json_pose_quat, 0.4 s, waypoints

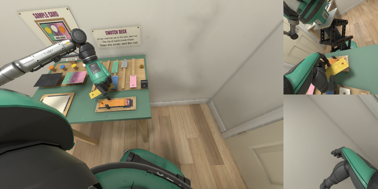R 502 -128 1256, 63 78 -4, 78 -62 11, 96, tips 15 -12 123, 21 106 124, 4 106 125, -13 107 122, -28 104 102. L 336 334 864, -1 1 -100, 56 83 1, 19, tips 17 -23 107, 17 -69 108, 6 -45 64, -10 -42 58, -22 -41 52. Base. Head 23 47. Camera 144 32 1244, 50 26 -82, 38 -92 -6
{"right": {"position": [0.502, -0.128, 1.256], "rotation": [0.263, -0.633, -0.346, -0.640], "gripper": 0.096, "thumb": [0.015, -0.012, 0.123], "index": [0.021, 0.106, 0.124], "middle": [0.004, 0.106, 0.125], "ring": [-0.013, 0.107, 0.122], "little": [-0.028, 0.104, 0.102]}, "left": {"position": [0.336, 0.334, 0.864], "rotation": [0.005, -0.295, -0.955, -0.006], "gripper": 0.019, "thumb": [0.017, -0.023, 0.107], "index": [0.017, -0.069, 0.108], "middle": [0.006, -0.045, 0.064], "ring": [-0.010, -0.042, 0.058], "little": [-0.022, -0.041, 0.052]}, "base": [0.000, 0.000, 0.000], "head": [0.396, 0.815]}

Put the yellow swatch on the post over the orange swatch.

{"right": {"position": [0.502, -0.129, 1.256]}, "left": {"position": [0.324, 0.288, 0.863], "rotation": [0.011, -0.472, -0.881, -0.010], "gripper": 0.004, "thumb": [0.017, -0.026, 0.105], "index": [0.017, -0.065, 0.107], "ring": [-0.010, -0.042, 0.057], "little": [-0.021, -0.041, 0.052]}, "base": [0.000, 0.000, -0.001]}
